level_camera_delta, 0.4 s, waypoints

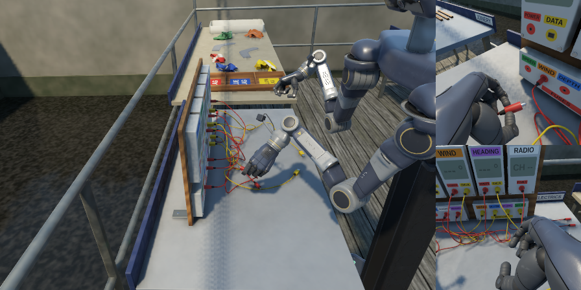R 283 565 1305, -26 79 -56, -93 -3 38, 15, tips 17 26 106, 17 68 108, 6 43 74, -10 40 66, -22 39 60. L 78 684 910, -49 84 22, 46 3 89, 2, tips 18 -34 106, 19 -57 108, 6 -45 63, -10 -43 56, -22 -42 51. Base. Camera 809, -2 53 85, 100 3 0

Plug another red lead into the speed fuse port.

R500500500t500500501i500500500m500500500r500500500l501501499 L461537430499450499499t501493496i501508496m500500500r500500500l500500500 B500500500
